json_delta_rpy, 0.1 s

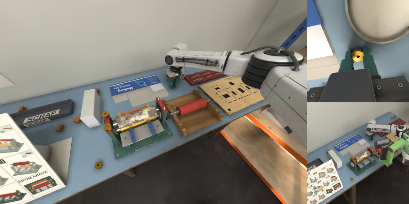R 940 -183 18, 0 0 -100, -5 -100 0, 26. Base. Head -25 50. Camera 512 162 478, 58 -27 -76, -43 -91 0

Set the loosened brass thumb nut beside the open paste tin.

{"arm": {"grip": 0.38}}
